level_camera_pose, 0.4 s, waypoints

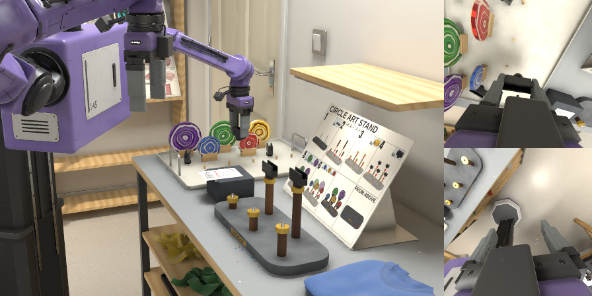R -135 236 1047, 0 100 0, -23 0 -97, 94. L 58 531 1861, 1 100 1, 48 0 -88, 55. Base. Camera 665, 0 30 95, 100 0 0
R466559512500600500477500403094 L515633715501600501548500412055 B500500500

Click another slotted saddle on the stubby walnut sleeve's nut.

L511631669500600500543500410045
